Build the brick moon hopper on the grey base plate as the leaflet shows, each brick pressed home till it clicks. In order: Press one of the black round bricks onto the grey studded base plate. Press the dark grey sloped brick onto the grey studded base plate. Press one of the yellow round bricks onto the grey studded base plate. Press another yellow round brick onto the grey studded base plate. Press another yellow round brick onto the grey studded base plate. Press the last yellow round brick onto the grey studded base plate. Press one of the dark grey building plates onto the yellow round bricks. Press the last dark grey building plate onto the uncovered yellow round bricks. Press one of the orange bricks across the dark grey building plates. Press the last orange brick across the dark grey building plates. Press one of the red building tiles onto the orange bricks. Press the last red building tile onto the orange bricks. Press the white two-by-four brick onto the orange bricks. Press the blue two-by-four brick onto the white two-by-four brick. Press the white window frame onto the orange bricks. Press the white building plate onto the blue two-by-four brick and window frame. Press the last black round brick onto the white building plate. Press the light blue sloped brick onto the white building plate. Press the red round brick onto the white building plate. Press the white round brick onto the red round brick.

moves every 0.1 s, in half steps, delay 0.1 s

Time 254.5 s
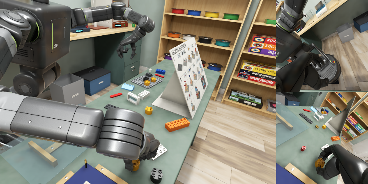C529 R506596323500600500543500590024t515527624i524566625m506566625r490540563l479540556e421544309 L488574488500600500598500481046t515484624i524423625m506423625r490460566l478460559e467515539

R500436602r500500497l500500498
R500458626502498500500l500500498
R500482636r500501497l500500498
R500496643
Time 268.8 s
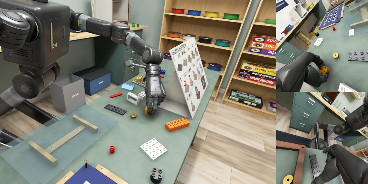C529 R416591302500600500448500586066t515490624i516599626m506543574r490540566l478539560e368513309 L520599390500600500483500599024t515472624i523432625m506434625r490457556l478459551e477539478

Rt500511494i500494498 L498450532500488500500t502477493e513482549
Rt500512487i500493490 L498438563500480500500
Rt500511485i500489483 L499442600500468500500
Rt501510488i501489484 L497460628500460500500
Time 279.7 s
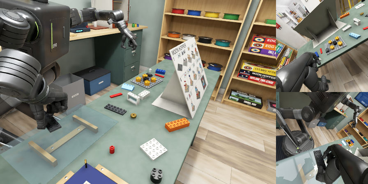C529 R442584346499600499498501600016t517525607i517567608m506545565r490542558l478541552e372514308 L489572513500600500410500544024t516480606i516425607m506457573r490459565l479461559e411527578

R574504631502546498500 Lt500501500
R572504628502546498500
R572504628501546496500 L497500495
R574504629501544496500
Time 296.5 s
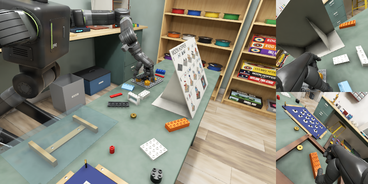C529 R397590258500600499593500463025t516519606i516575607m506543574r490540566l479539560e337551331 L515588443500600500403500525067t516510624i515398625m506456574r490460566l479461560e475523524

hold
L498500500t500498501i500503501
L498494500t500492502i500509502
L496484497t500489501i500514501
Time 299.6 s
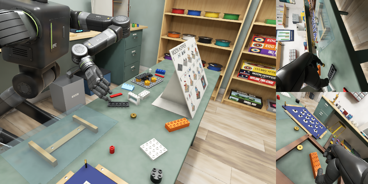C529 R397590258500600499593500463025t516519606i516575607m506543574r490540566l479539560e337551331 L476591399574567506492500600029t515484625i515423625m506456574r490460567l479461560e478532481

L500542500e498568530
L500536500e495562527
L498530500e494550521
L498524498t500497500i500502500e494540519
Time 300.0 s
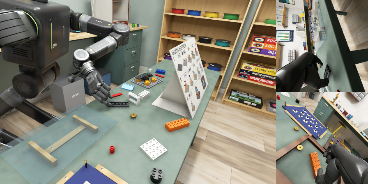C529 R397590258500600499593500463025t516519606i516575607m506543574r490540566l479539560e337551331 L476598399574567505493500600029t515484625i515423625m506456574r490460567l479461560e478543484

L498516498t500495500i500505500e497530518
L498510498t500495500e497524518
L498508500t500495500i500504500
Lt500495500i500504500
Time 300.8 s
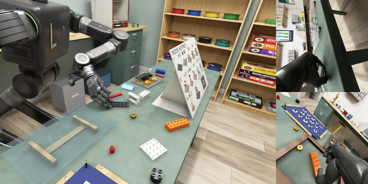C529 R397590258500600499593500463025t516519606i516575607m506543574r490540566l479539560e337551331 L476601399574567505493500600017t514476625i515430626m506456574r490460567l479461560e476551486

Lt501497499i500503499r500500499
Lt502493498i501507498m500500498r500500498l500500498
Lt502489497i502512497m500500497r500500497l500500497
L498500498t502491498i501509498m500500497r500500497
L498496498t502490498i502510498m500500497r500500497l501500497e499508514
L498490498t501491498i501508498m500500497r500500497e498512518
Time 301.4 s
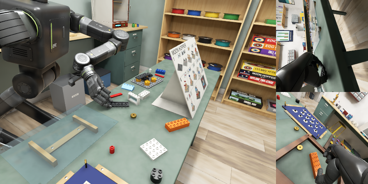C529 R397590258500600499593500463025t516519606i516575607m506543574r490540566l479539560e337551331 L476601399574567505493500600015t514474624i515432625m506456571r490460563l479461557e476551486

L498486500499500504500t500495499i500505499m500500497r500500497l501499498e498512522
L500480498499500514500m500500497r500500497l500499498e503500525
L503474496499500528500m500500497r500499498
L505466495498500540500i501505499l500499499
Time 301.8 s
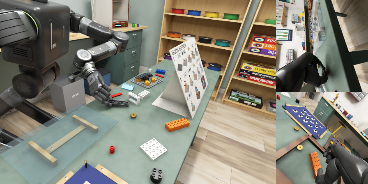C529 R397591258500600499593500463025t516519606i516575607m506543574r490540566l479539560e337551331 L476598399569572505493500600015t515474624i515431625m507456567r490460560l479460554e476553488

L507460493496500550500
L508458491495500554500
L508460489497500556500i501506499m500500501
L509462487497500558500i500505499e508468524
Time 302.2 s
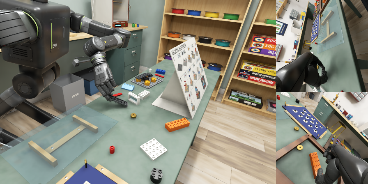C529 R397590258500600499593500463025t516519606i516575607m506543574r490540566l479539560e337551331 L477591398541591503493500600015t515474624i515431625m507456566r490459559l479459553e478548494

L509466485497500558500e504472519
L509470485495500558500i501506499e502490513
L509474485495500558500i501505499
L509480485494500560500
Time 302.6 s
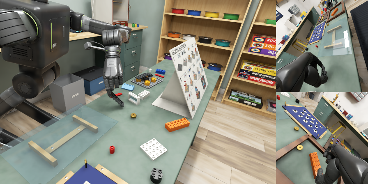C529 R397591258500600499593500463025t516519606i516575607m506543574r490540566l479539560e337551331 L478584395502600500493500600015t514474624i515431625m507456567r490459559l479459553e479543496

L507484485497500558500
L505490483497500556500
L507494483497500556500
L507500483497500558500e489528463
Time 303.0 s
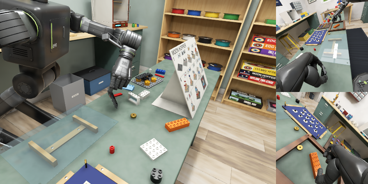C529 R397590258500600499593500463025t516519606i516575607m506543574r490540566l479539560e337551331 L478580392462593497493500600015t514474624i515431625m507456567r490459559l479459553e477548492

L505506483497500558500e491514462
L506508481495500554500e494502460
L505508483497500548500e494496458
L505506487497500536500i501506499e495494464
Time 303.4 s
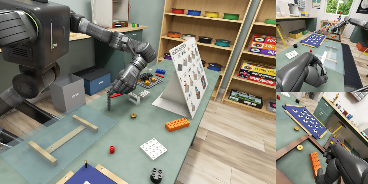C529 R397590258500600499593500463025t516519606i516575607m506543574r490540566l479539560e337551331 L479580389430571495493500600015t514474624i515431625m507456567r490459559l479459553e476552483

L502502492498498522500e496496477
L499502496500498510500i501505499e498498489
hold
hold
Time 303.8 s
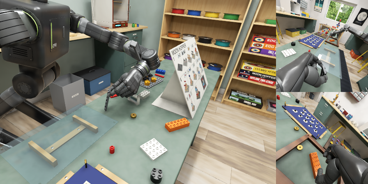C529 R397590258500600499593500463025t516519606i516575607m506543574r490540566l479539560e337551331 L480580387420560494492500600015t514474624i516431625m507456567r490459559l479459553e475551479

hold
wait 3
L496510499
L496518499
L496520499
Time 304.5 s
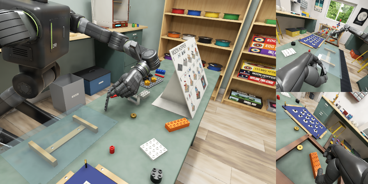C529 R397590258500600499593500463025t516519606i516575607m506543574r490540566l479539560e337551331 L479581387420560494492500600015t514474624i516431625m507456567r490459559l479459553e475551478

L498514498
L500508498
L504504499
L514506501500502498500
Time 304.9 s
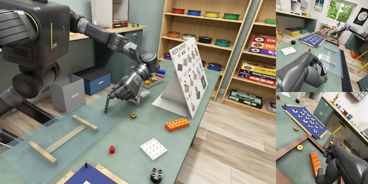C529 R397590258500600499593500463025t516519606i516575607m506543574r490540566l479539560e337551331 L480583387420560494492500600015t515474624i516431625m507456567r490459559l479459553e474553478

L522510500t500494499i500506499
L531514500501500496500t500495499i500505499
L535520501502500492500t500494499
L536524503500500488500t500493499i500507499m500500499r500499499
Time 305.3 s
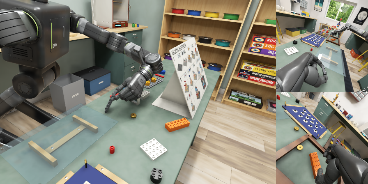C529 R397590258500600499593500463025t516519606i516575607m506543574r490540566l479539560e337551331 L485585388421561494493500600015t515474624i515432625m507456567r490459559l479459553e473552473

L532528502500500488500t500494499i500506499
L528530501501500484500t501495499i501505499
L522534502502500482500
L518536502502500478500m500500501r499500501
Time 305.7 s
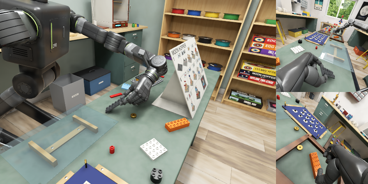C529 R397590258500600499593500463025t516519606i516575607m506543574r490540566l479539560e337551331 L492590388426567494493500600015t514474625i515431625m507456566r490458559l479459553e471549466

L512538502503500476500t500494499i500506499
L506536501503500476500t500493498i500507498m500499500r499500500
L502532500502500478500t500492498i501508498m500499499r500499499l500500499
L500524500501498484500t500491498i501509498m500499498r500499498
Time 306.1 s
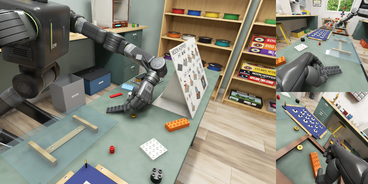C529 R397590258500600499593500463025t516519606i516575607m506543574r490540566l479539560e337551331 L496598388437578496493500600015t515474625i515432625m507456567r490458559l479459554e471550466

L498514500500498490500t500492499i501507499
Lt500498500i500502500m500501500r500501500
Lt499501500i500499500m500501501r500501501l500500501
Lt499502500
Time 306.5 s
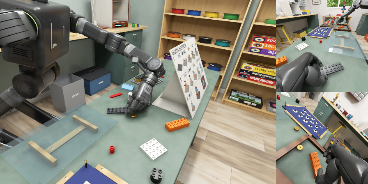C529 R397590258500600499593500463025t516519606i516575607m506543574r490540566l479539560e337551331 L497601389444583495492500600015t515474625i515431625m507455565r490458558l478459553e472552470

Lt499503500i500499500
Lt499504500i500498500
Lt499509500i500494500m500500502r500500501l501500501
Lt499511500i500491500m500500505r500502503l500500502
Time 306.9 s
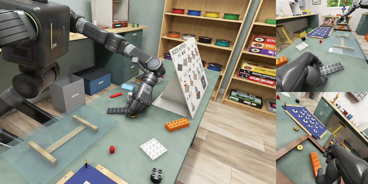C529 R397590258500600499593500463025t516519606i516575607m506543574r490540566l479539560e337551331 L497601388444583495492500600018t516475624i515429625m507456566r490458559l478459553e472552470

Lt499511500i500491500m500500506r500502503
Lt498509500i500493500m500500505r500502503
Lm500500503r500500502l500500502
Lm500500502r500500502
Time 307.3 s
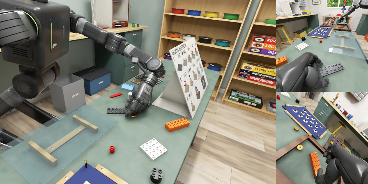C529 R397590258500600499593500463025t516519606i516575607m506543574r490540566l479539560e337551331 L497601388444583495492500600033t516486624i515419625m507456572r490461562l478459555e472552470

Lt499499500r500499503l501502504
Lt499493500i500506500r500499502l501502502
L496498499t500489499i501510499m500500497r500499499l501501499
L492488498501500494500t500487499i501512499r500500497e511486518
L488474498501500486500t500490499i501510499m500500497r500500497l501499497
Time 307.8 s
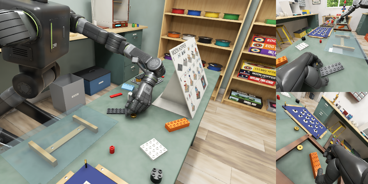C529 R397590258500600499593500463025t516519606i516575607m506543574r490540566l479539560e337551331 L497601388444583496492500600023t516479624i516426625m507456572r490460564l479461558e472552470

L482462500501500472500t499507501i499495501m500500503r500500502l500500502
L474456499503500462500r500500502l500500502
L468452498505500456500r500500502l500501502
L466454495503500452500i500498500r500500502l500500501
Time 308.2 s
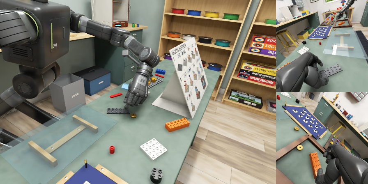C529 R397590258500600499593500463025t516519606i516575607m506543574r490540566l479539560e337551331 L494593389462593497492500600027t515482625i515424626m507456574r490460565l479461558e477545481

L466462495503502454500e511426535
L468470496502502458500r500500501
L476482497502500468500
L482492497502500478500
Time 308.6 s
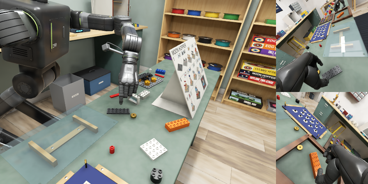C529 R397590258500600499593500463025t516519606i516575607m506543574r490540566l479539560e337551331 L489586388493600499493500600029t515484625i515423626m507456574r490460566l478461559e479530487

L490500498500500488500
hold
L498502500
hold
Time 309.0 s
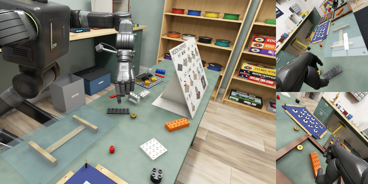C529 R397590258500600499593500463025t516519606i516575607m506543574r490540566l479539560e337551331 L488585388500600499493501600029t515484625i515423626m507456574r490460566l478461559e479525488

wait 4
Lt501501500i500498500
Lt500507501i499491501
Lt501514501i500482500
Lt500522499i500480499
Lt501518499i501482498
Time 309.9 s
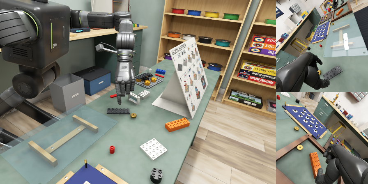C529 R397590258500600499593500463025t516519606i516575607m506543574r490540566l479539560e337551331 L488585388500600499493501600041t515491626i514413626m507456574r490460566l478461559e479525488

Lt500512498
Lt500507498i500494498
hold
Li500499500
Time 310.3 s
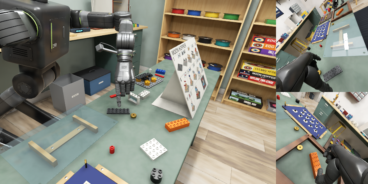C529 R397590258500600499593500463025t516519606i516575607m506543574r490540566l479539560e337551331 L488585388500600499493501600068t515509624i515395624m507456574r490460566l478461559e479525488

hold
Lt500501500
hold
hold
